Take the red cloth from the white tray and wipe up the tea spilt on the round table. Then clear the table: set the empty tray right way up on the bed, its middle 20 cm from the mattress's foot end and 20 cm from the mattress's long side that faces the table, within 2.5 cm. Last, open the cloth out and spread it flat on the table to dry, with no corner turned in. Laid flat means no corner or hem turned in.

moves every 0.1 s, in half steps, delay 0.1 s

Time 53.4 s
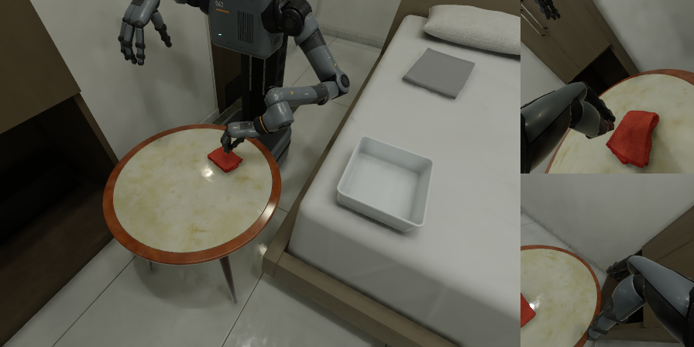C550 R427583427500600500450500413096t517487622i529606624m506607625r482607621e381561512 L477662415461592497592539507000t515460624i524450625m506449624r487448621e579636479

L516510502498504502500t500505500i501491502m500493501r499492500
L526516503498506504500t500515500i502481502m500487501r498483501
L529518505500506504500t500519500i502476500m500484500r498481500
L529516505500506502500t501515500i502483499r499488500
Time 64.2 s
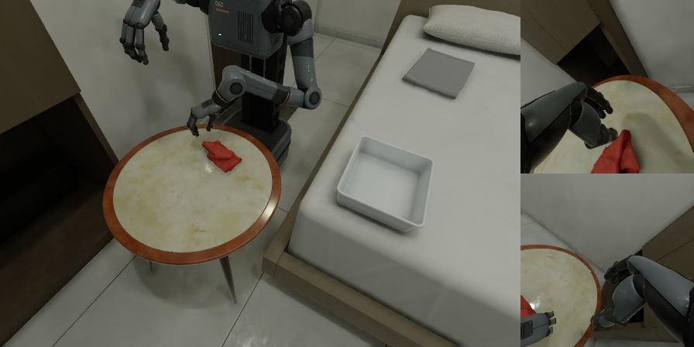C550 R427585427500600499450499413068t517504624i527588625m506589625r484589621e381561512 L451660437485599495594516529032t516478623i526429625m506429625r485429621e554651478

R513582511494496503500t500511500i499488500m500488500r501488500 L590470454496492515500r500499500e563486540
R518600514494496503500t500510500i499489500m500488500r501489500 L592476454496494515500
R520608516492494505500t500509500i500495500m500495500r500495500 L592490456495496513500t500499500i500501500
R522608516492494505500t500498500i500499500r500496500 L594502456497498510500
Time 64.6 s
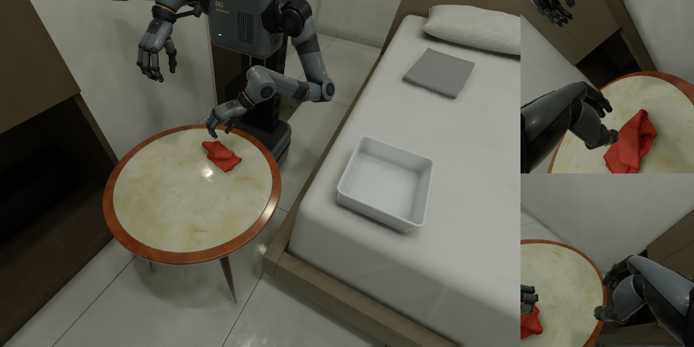C550 R431603430498600495453495412041t517516624i526573625m506574625r485575621e378568513 L470653426474596491590527533035t516479623i526428625m506428625r485428621e568647486

R522608520492494503500t500504499i500495499m500498499 L596512457497500508500
R525606524492492503500t500500499i500498500m500499500 L596516458497500508500e536480538
R529604529490492503500t500503500 L596518457497500508500
R534602533488492505500t500511498i500495499m500497499 L596518456497500510500
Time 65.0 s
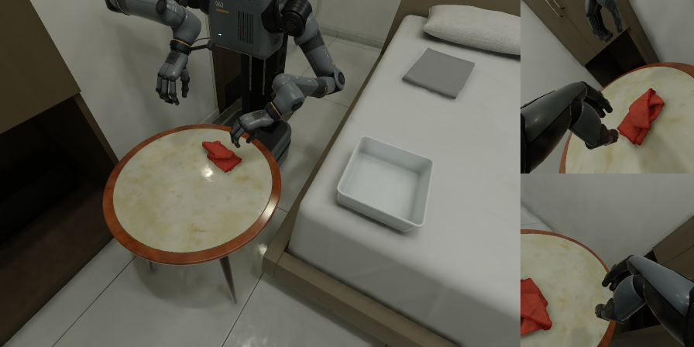C550 R436627434495599489458488410036t517519623i526570625m506573624r485572621e376577514 L491656416468594489588534533034t516478623i526429625m506428625r485428621e579642495

R536602536487492505500t500503500i500501500m500499500e505552493 L598516455495500511500
R536600536487492505500t500506499i500498499m500498499e507558493 L583514465497500508500
R536602538488490503500t500497501i500504501m500500501e510560495 L542506481
R529584531490492503500t500497501 L510502495
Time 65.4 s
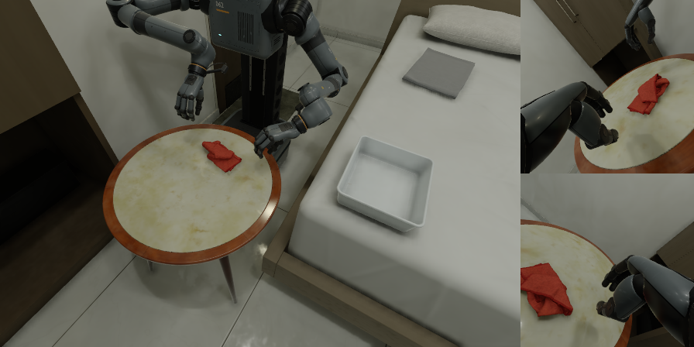C550 R444649441492597479465478409029t517525623i526569624m506571624r485572621e377588513 L509659407461591486585541532034t516478623i526429625m506428625r485428621e583640499

R516546518
hold
R500500500500500500500
hold
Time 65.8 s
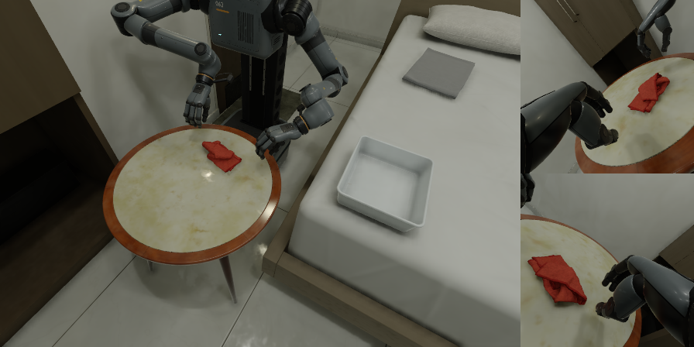C550 R447658444491597476467474409033t517522624i526572625m506571625r485572621e379595512 L509659407461591486585541532034t516478623i526429625m506428625r485428621e583639499

R511504493496502500500t500496500i500504500m500504500r500504500
R544516475488508503500t500495500i500505500m500505500r500505500e553510446
R572526460483514508500t500495500m500505500e597498407
R584528455481516510500e622486400
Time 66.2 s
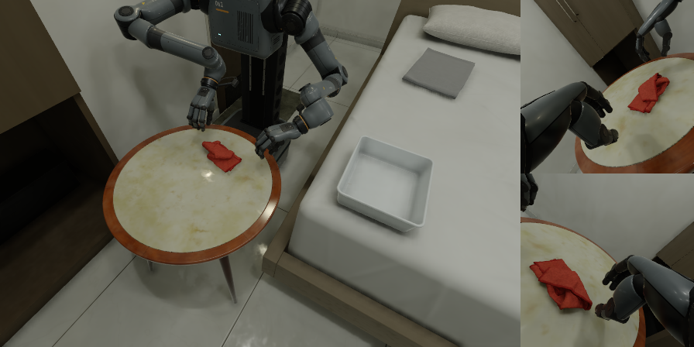C550 R453660440489595471464469412040t517519624i526576625m506575625r485576621e383596507 L509659407462591486586541532034t516478623i526429625m506428625r485428621e583639499

R574530460483512508500e618488423
R547534473488508505500e585490453
R524536481e556494474
R514538484498500500500e540496484
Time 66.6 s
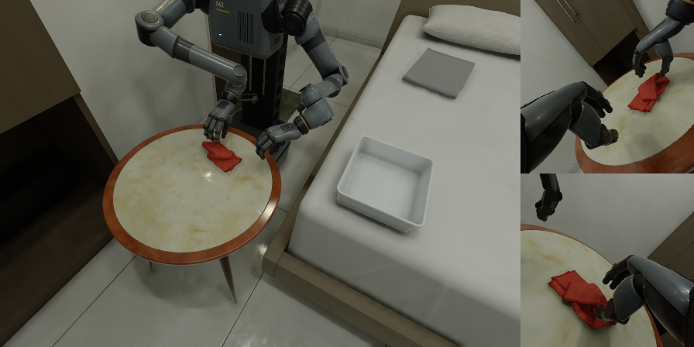C550 R465667432481591463459458419044t517517624i526577625m506577625r485577621e406594490 L509660407462591486586541532034t516478623i526429625m506428625r485428621e583639499

R508534485e535490486
R500522482e521490492
R494510479e512490495
R489504475e502492498
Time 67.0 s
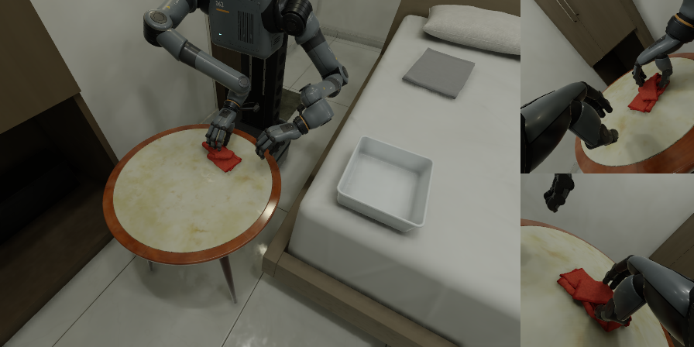C550 R466674428481591462459457419044t517517624i526577625m506577625r485577621e413592487 L509659407461591486586541532034t516478623i526429625m506428625r485428621e583639499

R491504477
R498502478
R508502483
R519500488
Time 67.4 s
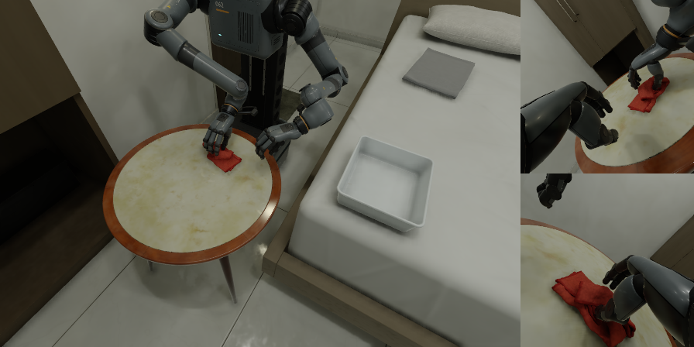C550 R465674423481591462460458419044t517517624i526577625m506577625r485577621e414592486 L509659407461591487586541532034t516478623i526429625m506428625r485428621e583639499

R525500491
R525500493
R521500494e522500496
R514498497e514494497
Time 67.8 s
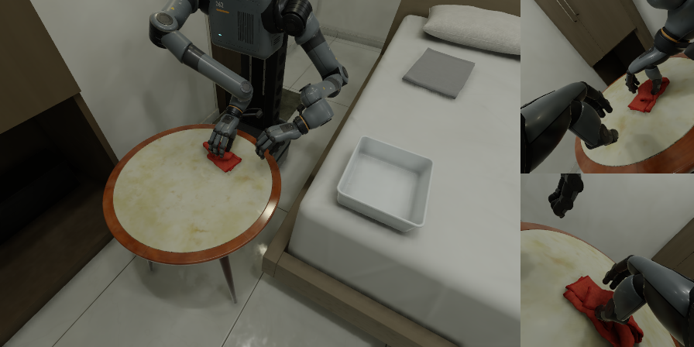C550 R470674421481591462459458419044t517517624i526577625m506577625r485577621e418593485 L509659407461591486586541532034t516478623i526429625m506428625r485428621e583639499

R504498498e508492497
Re500500500
hold
hold
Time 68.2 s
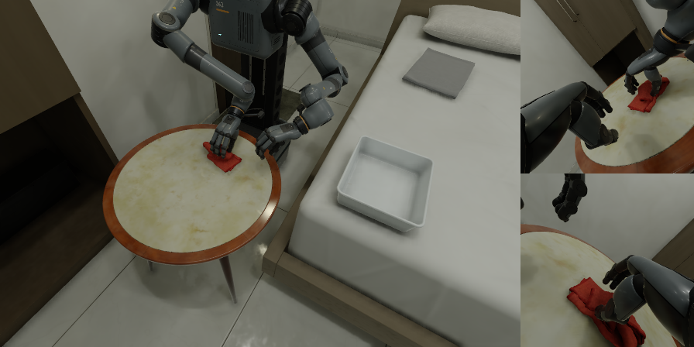C550 R471674420481591462460458419044t517517624i526577625m506577625r485577621e421592485 L509659407461591487586541532034t516478623i526429625m506428625r485428621e583639499

R504504502504502498500t500506500i499495500m500495500r500495500
R508508503506504497500t500507500i499494500
R508508503508506497500i499494500m500494500r500495500
R508506503508506495500t500505500i499494500m500494500r500494500
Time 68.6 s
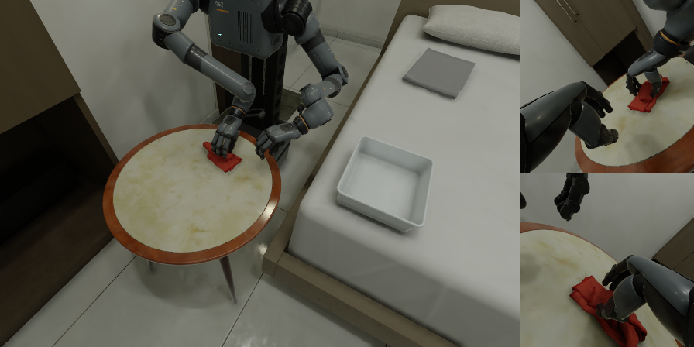C550 R472675421482592465457461419034t517522624i526572625m506573625r485573621e421593485 L509659407461591487586541532034t516478623i526429625m506428625r485428621e583639499

R508506503506504495500t500504500i499493500m500494500
R508504501506504497500t500504500i499493500m500494500r500494500
R506504503t500504500i499493500m500494500r501494500
R505502506t500504500i499493500m500494500r501494500
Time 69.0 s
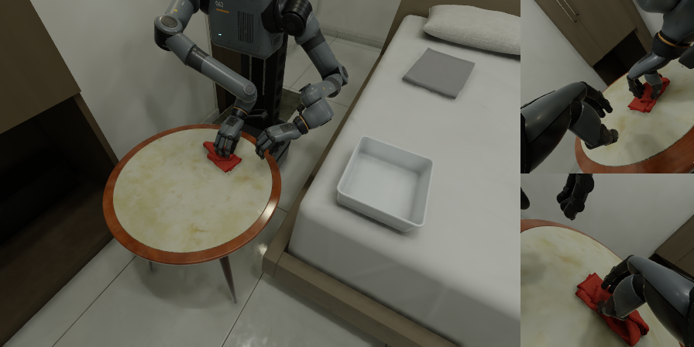C550 R474677421483594470453466418022t517526624i525564625m506566625r486566621e422595485 L509659407461591487586541532034t516478623i526429625m506428625r485428621e583639499

R503502506t500504500i499493500m500494500r501494500
R503502506t500505500i499493500m500494500r501494500
R503502506t500505500i499493500m500494500r501494500
R503502506t500505500i499492499m500494500r501494500
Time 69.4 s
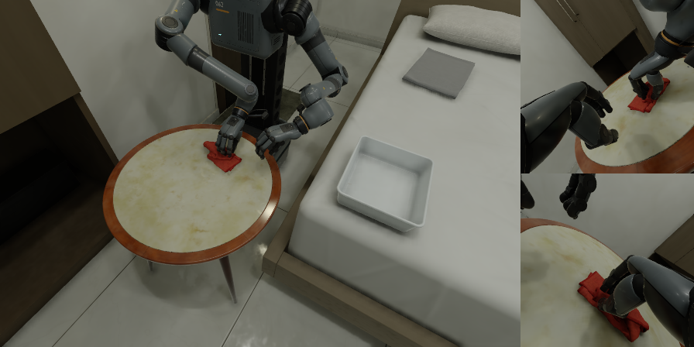C550 R475677423483594470453466418009t517531624i524556626m506558625r486559621e423595485 L509659407461591487586541532034t516478623i526429625m506428625r485428621e583639499

R503502506t500505500i499492498m500494499r501494500
R503502506t500505500m500494499r501494499
R502502504t500506500m500494500r501494499
Rt500507499m500495500r500495500
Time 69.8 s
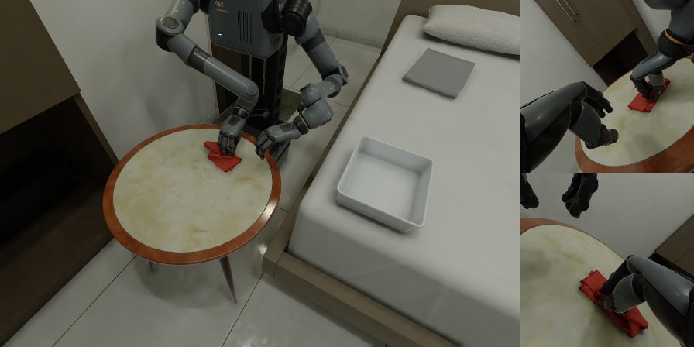C550 R476678424483594470453466418000t517535624i524551625m506551625r487552621e423596485 L509659407461591487586541532034t516478623i526429625m506428625r485428621e583639499

R500500502t500505499i500497499m500499500
Rt501513496i499492497m500497498
Rt502521493i499487495m500495497
R500498500t503525490i499484493m500493496
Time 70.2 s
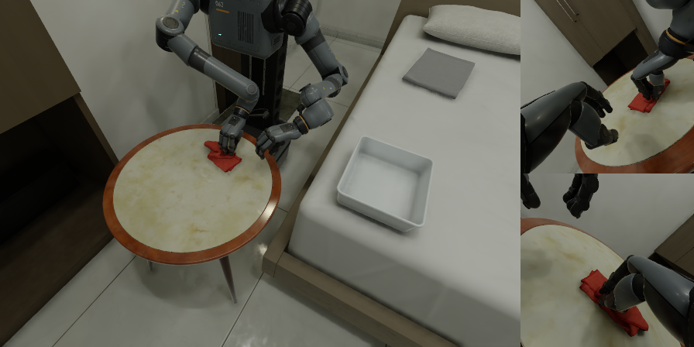C550 R476678424483594470453466418000t516536625i524551625m506550625r487548621e423596485 L509659407461591487586541532034t516478623i526429625m506428625r485428621e583639499

R498488500
R494474503
R487466505502498500500
R479462510502494498500
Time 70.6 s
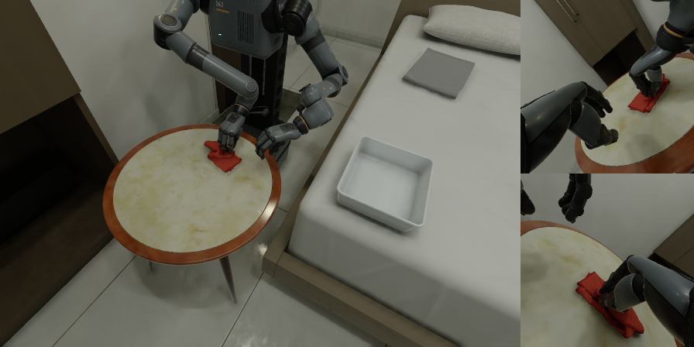C550 R475674425483594470454466418000t516537624i524551625m506550625r487548621e422594485 L509659407461591487586541532034t516478623i526429625m506428625r485428621e583639499

R468460518504488498500
R462458520506486497500
R475474513
R490490505
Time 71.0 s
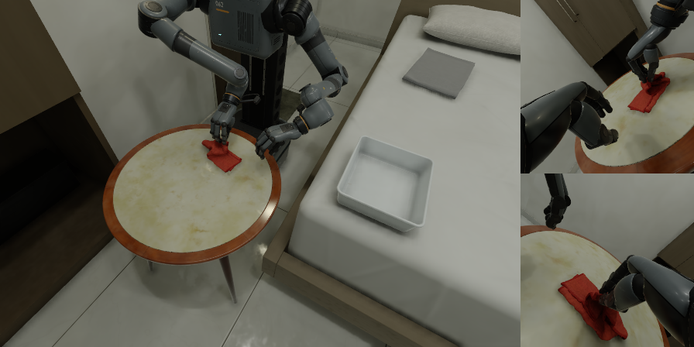C550 R468666428487595472460469414000t516537624i524551625m506550625r487548621e411585486 L509659407461591487586541532034t516478623i526429625m506428625r485428621e583639499

hold
hold
hold
hold
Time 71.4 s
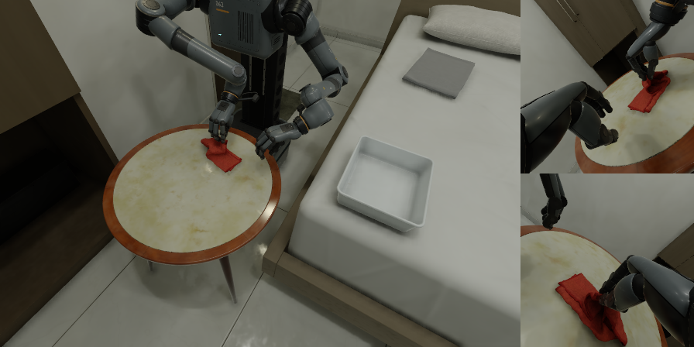C550 R468665429487595472460469414000t516537624i524551625m506550625r487548621e410584487 L509659407461591487586541532034t516478623i526429625m506428625r485428621e583639499

hold
R479490512502494500500 L498500502
R458478525502490500500 L490502505
R449474532504488500500 L472508517498500500500
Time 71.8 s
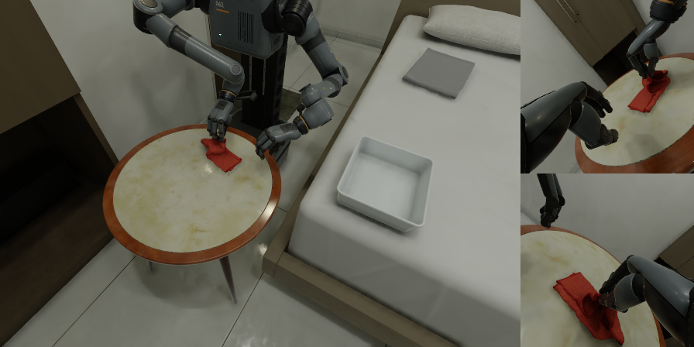C550 R465664430488595472462470412000t516537624i524551625m506550625r487548621e408582488 L509660407461591487585541532034t516478623i526429625m506428625r485428621e583639499

R449480532504488500500e435472535 L455512529
R447488528504488500500e442476536 L443516534498500502500
R444498526504488500500 L440516537
R444506522504488498500 L438518539498500502500
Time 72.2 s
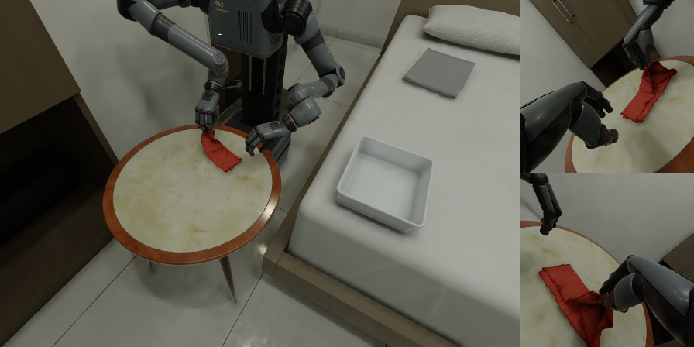C550 R454660437491596474470472409000t516537624i524551625m506550625r487548621e395575495 L499663414461591486585542531034t516478623i526429625m506428625r485428621e581641502

R446512520504490498500 L442516536498500504500
R467510514502494500500 L464510522
L489504507
R500500500
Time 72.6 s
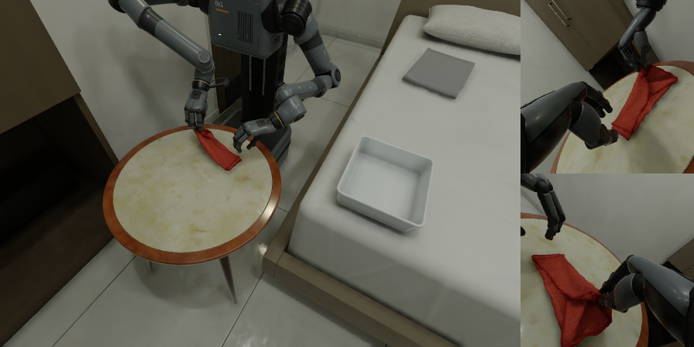C550 R445662441493597475476474406000t516537624i524551625m506550625r487548621e386572503 L489665420459590485584544531034t516478623i526429625m506428625r485428621e578644506

hold
hold
hold
hold
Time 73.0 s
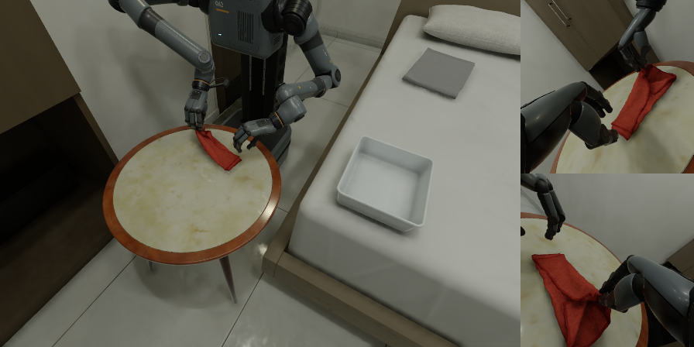C550 R445662441493597475476474406000t516537624i524551625m506550625r487548621e386572503 L489665420459590485584544531034t516478623i526429625m506428625r485428621e578644506

hold
hold
hold
hold
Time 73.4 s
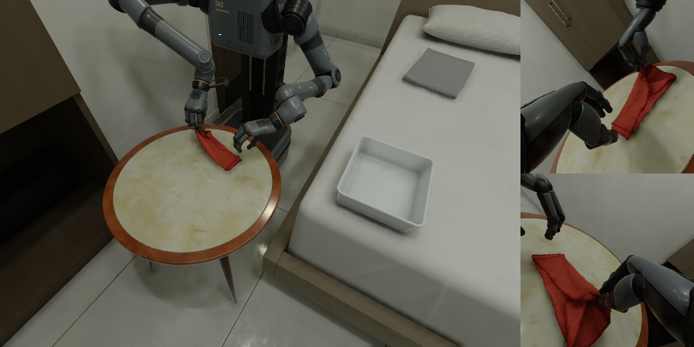C550 R445662441493597475476474406000t516537624i524551625m506550625r487548621e386572503 L489665420459590485584544531034t516478623i526429625m506428625r485428621e578644506

hold
hold
hold
hold
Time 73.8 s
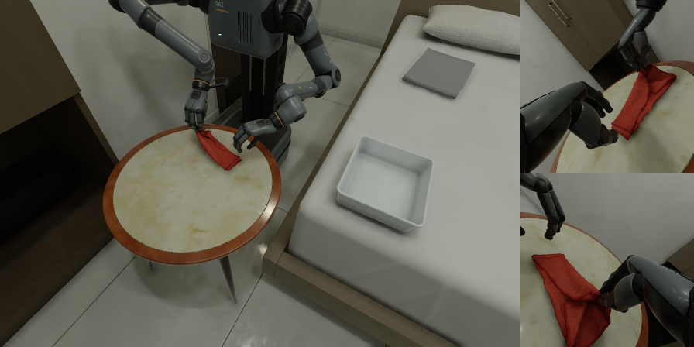C550 R445662441493597475476474406000t516537624i524551625m506550625r487548621e386572503 L489665420459590485584544531034t516478623i526429625m506428625r485428621e578644506

hold
hold
hold
hold
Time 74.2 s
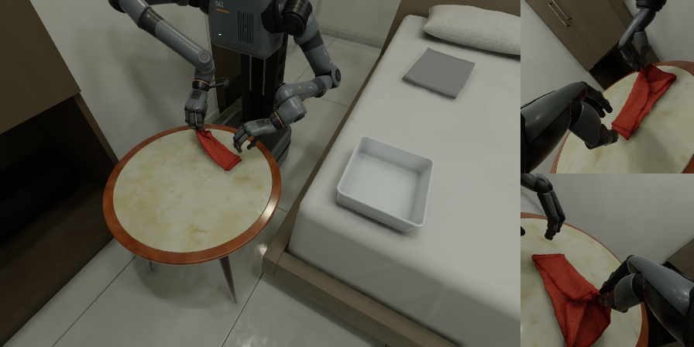C550 R445662441493597475476474406000t516537624i524551625m506550625r487548621e386572503 L489665420459590485584544531034t516478623i526429625m506428625r485428621e578644506

hold
hold
hold
hold
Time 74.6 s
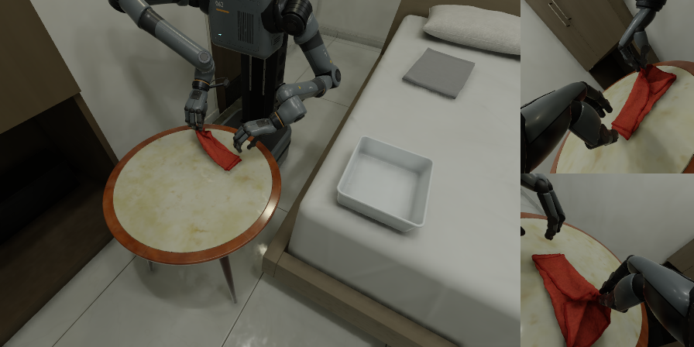C550 R445662441493597475476474406000t516537624i524551625m506550625r487548621e386572503 L489665420459590485584544531034t516478623i526429625m506428625r485428621e578644506

hold
hold
hold
hold
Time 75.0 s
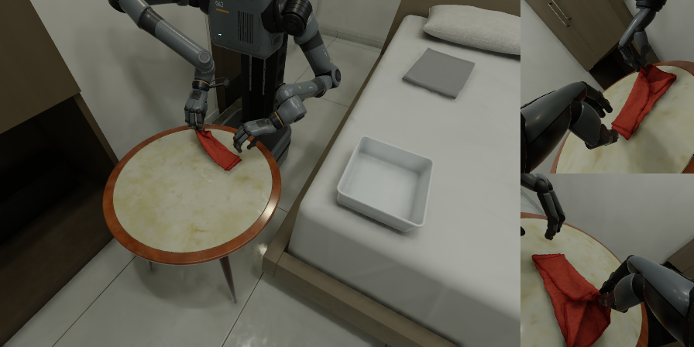C550 R445662441493597475476474406000t516537624i524551625m506550625r487548621e386572503 L489665420459590485584544531034t516478623i526429625m506428625r485428621e578644506

hold
hold
hold
hold
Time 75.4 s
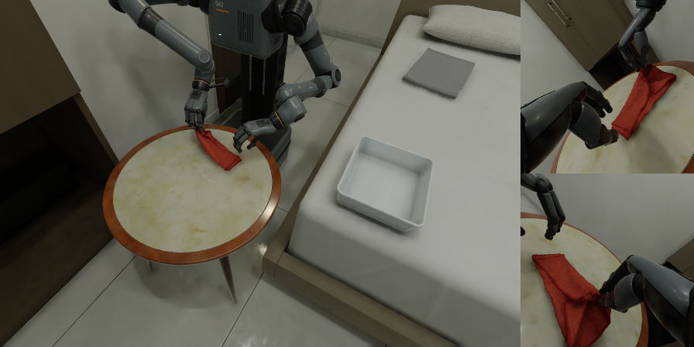C550 R445662441493597475476474406000t516537624i524551625m506550625r487548621e386572503 L489665420459590485584544531034t516478623i526429625m506428625r485428621e578644506

hold
hold
hold
hold
